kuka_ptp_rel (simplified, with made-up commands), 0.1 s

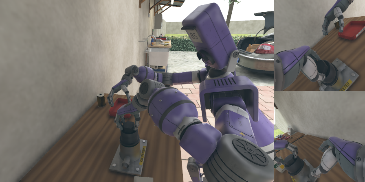R joints 101 11 -55 76 -89 62 -148, 541 162 1056, -47 60 -65, 79 61 0, 75, tips 15 2 125, 21 92 126, 4 92 125, -12 93 122. L joints 14 94 31 133 78 -71 44, 430 300 1033, 0 -1 -100, -100 6 0, 42, tips 14 -18 124, 22 -74 125, 4 -76 125, -13 -70 122. Torso joints 389. Base. Camera 211 748 1428, 34 -84 -42, -93 -37 -1

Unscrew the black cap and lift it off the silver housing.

R: GRIP(75.1)
L: PTP_REL {A1 -2.46, A2 6.31, A3 0.67, A4 0.71, A5 -0.96, A6 -3.45, A7 15.54}
L: GRIP(26.9)
L: SET_thumb({thumb_x 1.5, thumb_y -1.9, thumb_z -0.1})
